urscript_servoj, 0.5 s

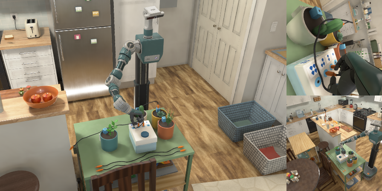R joints 47 36 -26 56 87 -88 -121, 630 -265 152, 42 16 -89, -36 93 0, 9, tips 17 30 106, 18 64 108, 6 44 74, -10 40 67, -22 39 59. Torso joints 845. Base. Camera 2092 -748 1374, -80 28 -54, 32 95 2
servoj([0.8183, 0.6362, -0.4503, 0.9856, 1.5238, -1.5422, -2.1100])
rq_move(232)
set_thumb([0.017, 0.030, 0.106])
set_index([0.018, 0.064, 0.108])
set_middle([0.006, 0.044, 0.074])
set_ring([-0.010, 0.040, 0.067])
set_little([-0.022, 0.039, 0.059])
set_torso([0.845])
set_base([0.000, 0.000, 0.0000])

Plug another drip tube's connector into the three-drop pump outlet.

servoj([1.0401, 0.5268, -0.5870, 0.6811, 1.4304, -1.7281, -2.1000])
rq_move(233)
set_index([0.018, 0.063, 0.108])
set_ring([-0.010, 0.040, 0.066])
set_little([-0.021, 0.038, 0.058])
set_base([0.000, 0.000, 0.0013])
